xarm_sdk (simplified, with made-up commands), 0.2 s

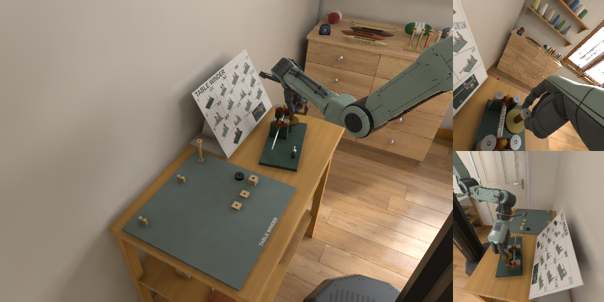R 497 -451 142, 0 -1 -100, -38 -92 1, 6, tips 11 44 146, 30 75 151, 3 62 147, -14 51 67. Base. Camera 332 761 976, 26 -70 -66, -94 -34 -2
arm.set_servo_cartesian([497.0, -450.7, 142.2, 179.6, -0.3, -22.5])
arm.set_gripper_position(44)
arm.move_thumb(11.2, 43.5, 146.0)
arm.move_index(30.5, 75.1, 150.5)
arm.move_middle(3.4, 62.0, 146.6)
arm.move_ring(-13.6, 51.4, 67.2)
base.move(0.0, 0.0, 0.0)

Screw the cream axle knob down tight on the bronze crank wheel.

arm.set_servo_cartesian([499.9, -449.7, 143.1, 179.9, 0.1, -32.0])
arm.set_gripper_position(1)
arm.move_thumb(29.2, 74.5, 133.0)
arm.move_index(27.5, 50.1, 140.5)
arm.move_middle(6.4, 54.0, 142.6)
arm.move_ring(-13.5, 51.4, 67.1)
